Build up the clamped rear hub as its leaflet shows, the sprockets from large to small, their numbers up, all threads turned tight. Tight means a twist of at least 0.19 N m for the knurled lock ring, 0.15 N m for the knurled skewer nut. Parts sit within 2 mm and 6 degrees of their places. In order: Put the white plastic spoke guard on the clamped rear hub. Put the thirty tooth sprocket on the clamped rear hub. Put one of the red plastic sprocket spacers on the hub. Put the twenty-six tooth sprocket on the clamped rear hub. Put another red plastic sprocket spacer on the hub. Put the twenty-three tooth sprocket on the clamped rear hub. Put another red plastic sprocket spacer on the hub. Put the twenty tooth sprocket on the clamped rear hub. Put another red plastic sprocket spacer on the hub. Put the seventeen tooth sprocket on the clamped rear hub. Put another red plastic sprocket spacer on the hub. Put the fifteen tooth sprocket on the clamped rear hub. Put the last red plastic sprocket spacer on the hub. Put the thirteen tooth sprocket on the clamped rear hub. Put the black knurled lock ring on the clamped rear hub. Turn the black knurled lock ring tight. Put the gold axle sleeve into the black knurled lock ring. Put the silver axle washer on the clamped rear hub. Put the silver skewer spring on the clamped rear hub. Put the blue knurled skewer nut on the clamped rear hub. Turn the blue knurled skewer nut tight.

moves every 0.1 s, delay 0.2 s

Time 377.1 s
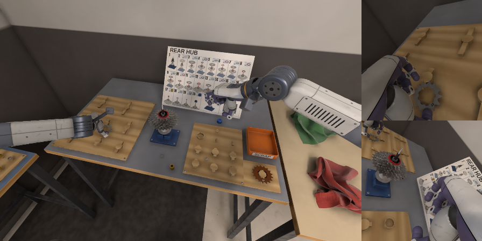C545 R531600362485598514429480568031t516516607i516579608m506544575r490540566l479539560e613567281 L411644383513596526555515418034t515487611i515419612m506456574r490460566l478461559e372560294 E513545

L500505502
Li500499500
hold
hold
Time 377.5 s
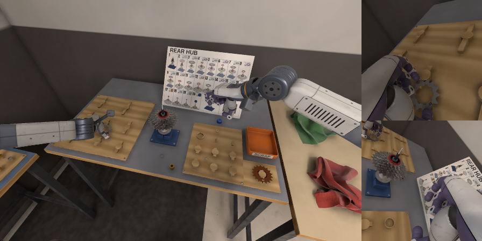C545 R531599362485598514429479568031t516516607i516579608m506544575r490540566l479539560e613567282 L411647384513596527555516418034t515487611i515420612m506456574r490460566l478461559e373561296 E513545

Lt501496496i501504496
hold
Lt501498498i500501498
Lt499497501i500504501
Lt499496502i500505501m500500497r500499498l500500498
Lt500494499i501507498r500500497
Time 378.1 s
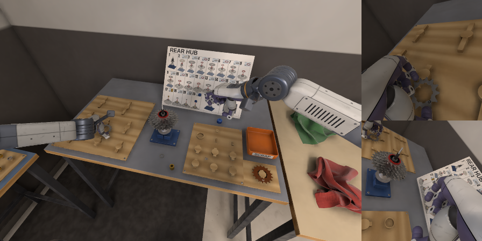C545 R531600362485598514429480568031t516516607i516579608m506544575r490540566l479539560e613567281 L411647383513596526555515418032t516485608i516420608m506456574r490460566l478461559e373562296 E513545

Lt500493498m500500497r500500497l501500497
Lt500492497i501508497m500500497r500500497
Lm500500497r500500497l501499498
Lt500491498i501509498m500500497l500500498
